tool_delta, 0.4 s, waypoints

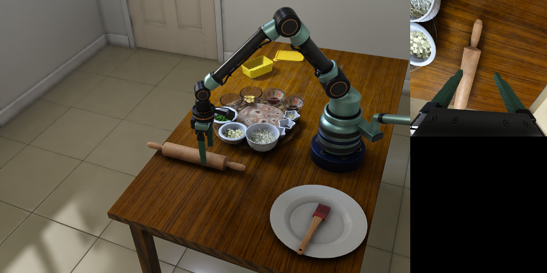R -64 929 1073, -1 100 0, -26 0 -96, 75. Camera 1017, -5 63 78, 100 8 0

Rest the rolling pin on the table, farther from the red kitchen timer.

R446464510500500517503
